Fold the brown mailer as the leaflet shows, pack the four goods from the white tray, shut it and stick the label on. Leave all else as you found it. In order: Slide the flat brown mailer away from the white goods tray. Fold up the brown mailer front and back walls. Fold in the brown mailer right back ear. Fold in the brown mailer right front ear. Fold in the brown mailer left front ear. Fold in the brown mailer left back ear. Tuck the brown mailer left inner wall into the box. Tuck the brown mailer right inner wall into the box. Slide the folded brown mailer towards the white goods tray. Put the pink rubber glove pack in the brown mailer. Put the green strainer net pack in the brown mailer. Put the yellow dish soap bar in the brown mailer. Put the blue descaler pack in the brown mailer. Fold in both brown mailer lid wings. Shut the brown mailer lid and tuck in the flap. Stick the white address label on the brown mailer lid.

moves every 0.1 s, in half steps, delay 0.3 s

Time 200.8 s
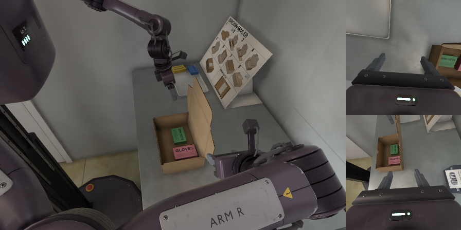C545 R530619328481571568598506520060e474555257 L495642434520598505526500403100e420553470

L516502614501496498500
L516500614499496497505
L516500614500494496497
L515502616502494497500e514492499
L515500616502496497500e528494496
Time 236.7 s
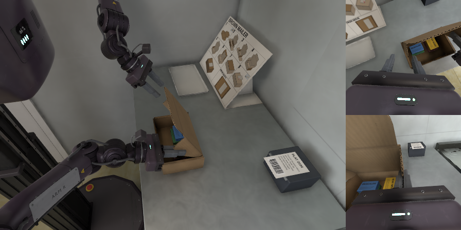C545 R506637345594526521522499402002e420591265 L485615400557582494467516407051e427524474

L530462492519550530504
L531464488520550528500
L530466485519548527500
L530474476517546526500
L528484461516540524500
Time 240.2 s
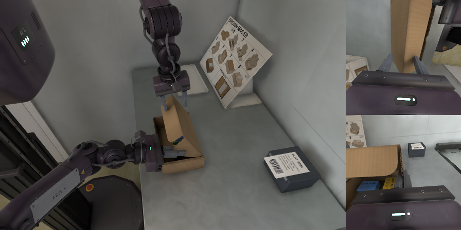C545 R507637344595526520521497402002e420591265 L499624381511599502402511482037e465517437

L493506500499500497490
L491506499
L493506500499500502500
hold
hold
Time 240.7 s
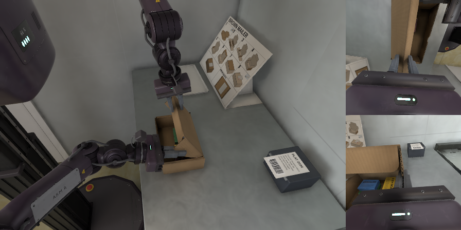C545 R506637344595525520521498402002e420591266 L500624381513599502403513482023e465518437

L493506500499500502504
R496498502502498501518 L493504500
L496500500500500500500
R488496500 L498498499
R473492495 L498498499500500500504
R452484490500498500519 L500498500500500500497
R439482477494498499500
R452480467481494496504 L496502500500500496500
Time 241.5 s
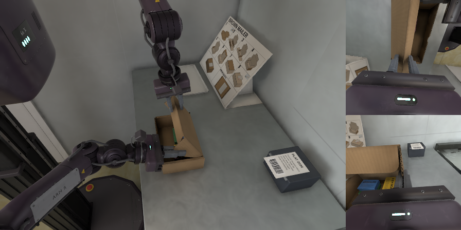C545 R504636344594526521522498402016e419590264 L500624381513599502402513482028e465518437

R482482452465488493500 L489508498502500489500
R507484441450484491505 L483516497504498481500
R521484438443482489500e537458443 L476524497504500474500
R528486442443482489504 L468532495504500470505
R533490452445484490500 L464538495506500471500
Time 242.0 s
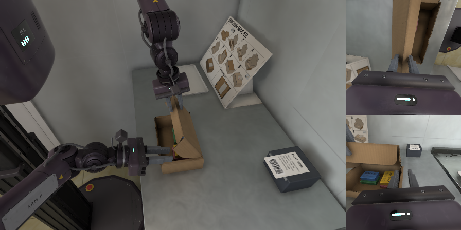C545 R496632333594527522529473408030e417583252 L499625381521598504404522482026e465518438

R547496465449486493500 L464544497505500473500
R562500479451486492500 L478536501504500470500
R578506495456486492500 L481532500505500468497e513540463
R590514509459488494500 L483532501505500468500e507552465
R598516519462488494505 L484534500505500468500e498570468
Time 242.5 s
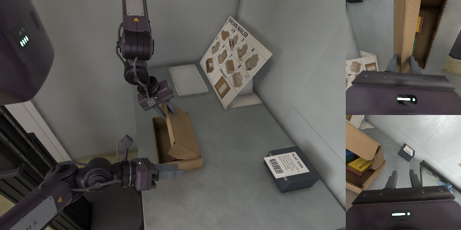C545 R506630322593530522537433435034e427575243 L493631379547588508414548484032e467526433

R599518522464488495500 L485534502506500466500
R599518522465490496500 L487530502504500470500
R598518523465490496500 L490522501504498477500
R600518525464488495497e562508549 L492514502502498489500
R598518523464488495500e566504553 L493508500499500506505
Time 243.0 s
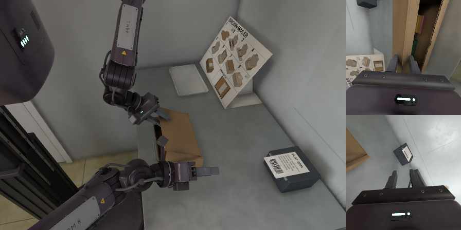C545 R532634325592532521537412469039e440579251 L489640379571569512432572487030e466543425

R586516519468490495500 L495504501497502521503
R565512516476492497507 L495506501495500532500e519436507
R538506511485494498500 L495504501495500536504e504448528
R513502505 L494502499495502536500e493468547
L493504500495502536507
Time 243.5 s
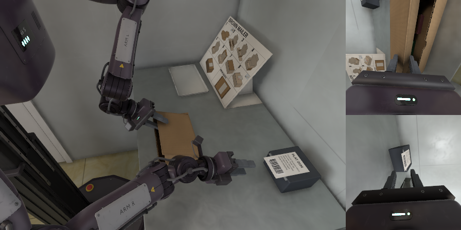C545 R559640331592534519534406502036e455580265 L488643379569571512430570487036e467540425

L491502499493500535500
L492500498494500534509
L488502497495500532500
L487502499495500527507
L487502499495500525500
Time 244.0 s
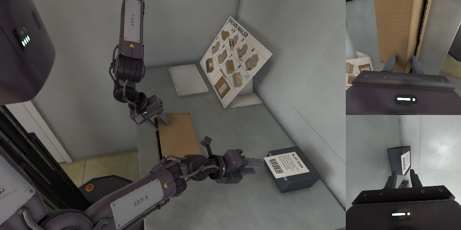C545 R562640332592534519533406507036e456580266 L486644378540592507410540485051e466534434

L487502499496500523506
L487506499498500520500
L488508500498500515500
L490514501498500511500
L492518502
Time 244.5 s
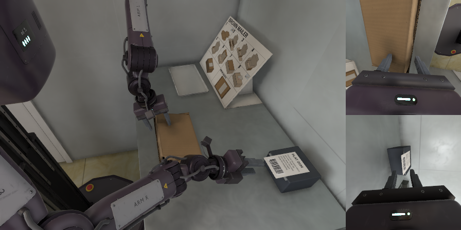C545 R562640332592534519533406507036e456580266 L484644378520598503404520484064e465533436

L492522502
L495522501500500500505
L496516502
L496510502
hold
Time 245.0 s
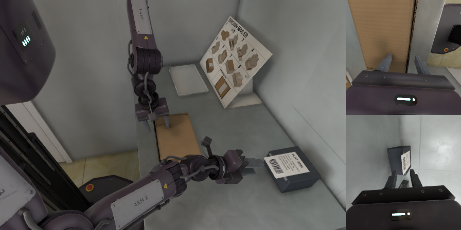C545 R562640331592534519533406507036e456580266 L482648377514599502402515484064e464536436

L499502502500500500497
hold
hold
L499502502499498502507
hold
hold
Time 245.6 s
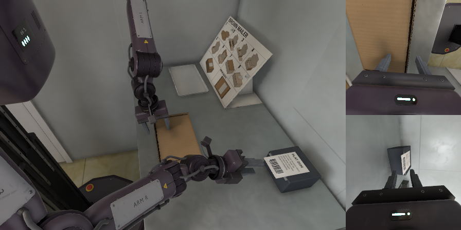C545 R562640332592534519533406507036e456580266 L482650378515599502402515484069e464536436

L496502502502500501500
hold
hold
L497502501499500502500
hold
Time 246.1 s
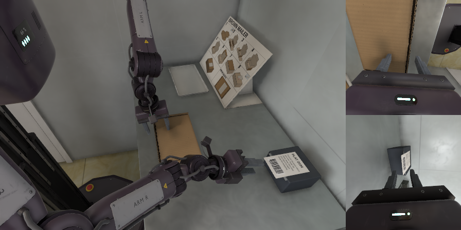C545 R562640331592534519533406507036e456580266 L482650378514599503402515484066e464536435

hold
R506500501500500500503 L497490501e503490499
R518504506500500500495 L499476502499500502494e502480504
R528508507 L511460504499500502500
R534510509500502500492 L524452507500500504478
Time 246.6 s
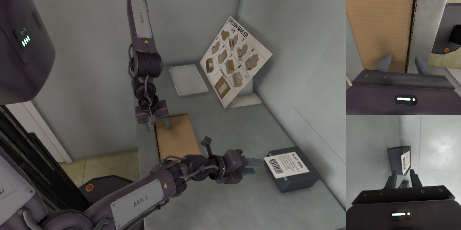C545 R562641332592534519533406507036e456580266 L482650378514599502402514484066e465536435

R538512511 L547452512499500509500
R539510509500500500493 L567456517498500511476
R531508507 L576460517497500512500
R520504505500500500474 L574462516497500512490e512476479
R508500502e510498515 L560466513499500509500
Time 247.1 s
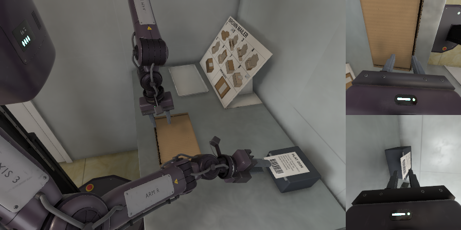C545 R572644334592534519533406506026e461581276 L490639379509600501402509484037e465528437

R500492500e507494509 L540474507499500506500
L519486504
hold
hold
hold
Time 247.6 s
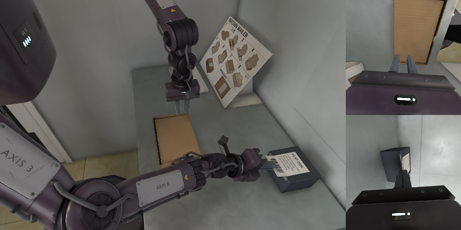C545 R576643335592533519533406506000e463581279 L506630383500600499401500483020e467523434

R494496499
R492486498
R481466496
R466448494
R453446497
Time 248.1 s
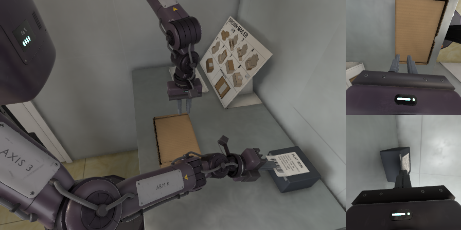C545 R576643335592534519533406507000e463580277 L507631383500600499401500483020e467523434

R444454504
R430466519
R413478532
R402484539500502500500
R398488542
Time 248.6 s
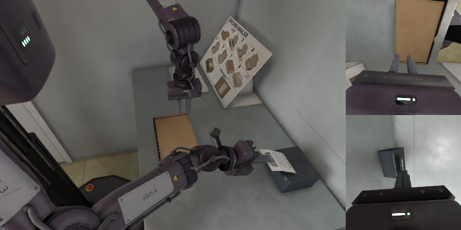C545 R565631334592534519533406507000e457578264 L506630383500600500401500483020e467523434

R397490543
R396494545e479520520
R396496545499502497500e478524529
R397500543e472530535
R396504545e466532541
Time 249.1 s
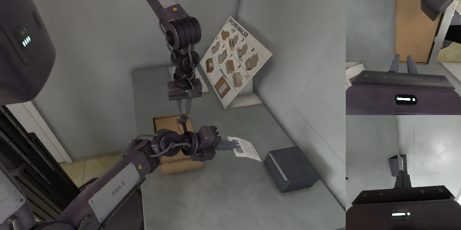C545 R538628345592535518534406506000e449583264 L506630383500600500401500483020e467523434

R394506544e457532544
R394506544500502500500e433536546
R399506540e411536547
R418504532e416524539
R442502523e437514528
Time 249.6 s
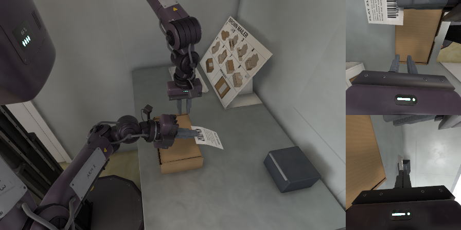C545 R510629357592534518534406507000e437591274 L506630383500600500401500483020e467523434

R471502510e467506515
R492502502
R500500500
hold
hold
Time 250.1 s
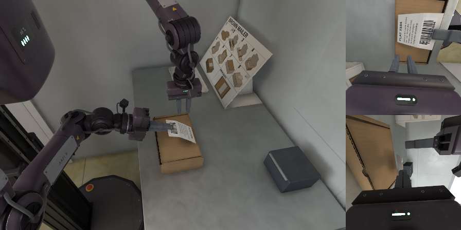C545 R494630364592534517534406506000e423595280 L506630383500600499401500483020e467523434

R497506498
R498514499e486502503
R498522499e475502506
R494528499 L499500497
R488532497 L500508481
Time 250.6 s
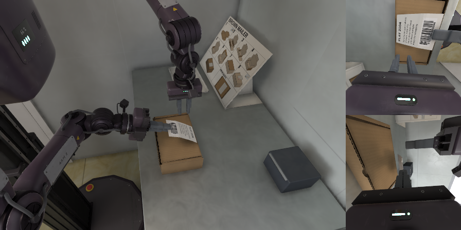C545 R494631363592534517534406506000e421595280 L506630383500600499401500483020e467523434

R481532496 L501518463502498501500
R481530496 L503528441
R486528496 L504536428
R490522497 L502542438
R492516498 L501544459498498499500
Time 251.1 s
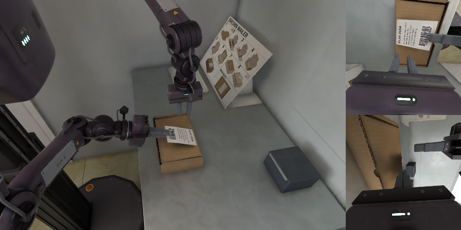C545 R491639363592534517534406506000e417595282 L507633378500600500402500482020e469527426

R496508500 L500546481
L498542496
L499528502501500498500
L499514502
L499510502
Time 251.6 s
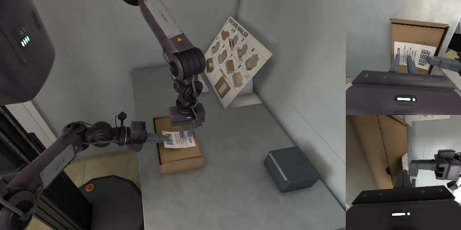C545 R490644362592534517534406506000e417596282 L508646366499600500402499482020e470536415

hold
hold
R500500500500500500500
hold
R500498500
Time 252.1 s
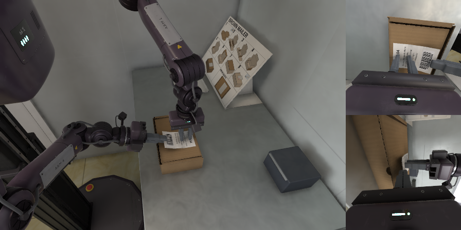C545 R490644362592535517534406506000e417596282 L508648366499600500402499482020e470537414

hold
R500500500500500500500
hold
hold
hold
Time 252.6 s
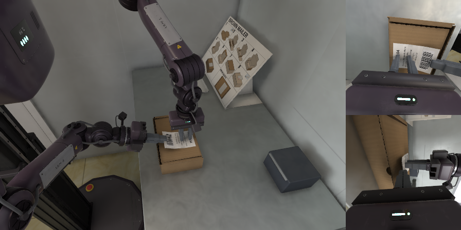C545 R490644362592535517535406506000e417596282 L508648366500600500402500482020e470537414

R500498500500500500514
R500498500500500500509
hold
hold
hold
hold
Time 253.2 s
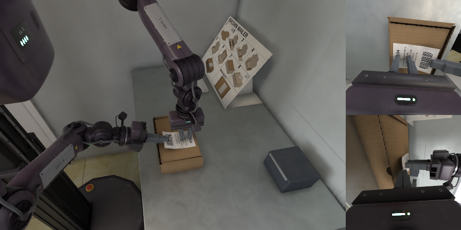C545 R490645362592536517535407506000e417596282 L508648366500600500402500482020e470537414

R496498500501500498500
R482492499499500497500
R468488495e473498495 L497504501
R458482491e458494489 L497496501
R454476484501500498507e454490480 L496484500
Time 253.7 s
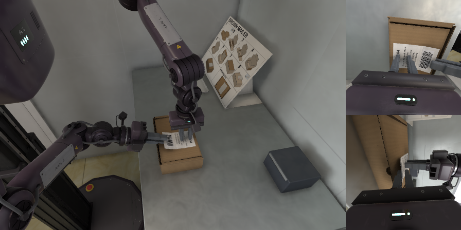C545 R488644362592535517534406506008e416596282 L508648366500600500402500482020e470537415

R465468465e460486462 L483472497
R484460444501500498517e468480444 L466470494
R503452429e488474427 L451480492
R515450420500500500527 L445492490
R522450416 L448502490
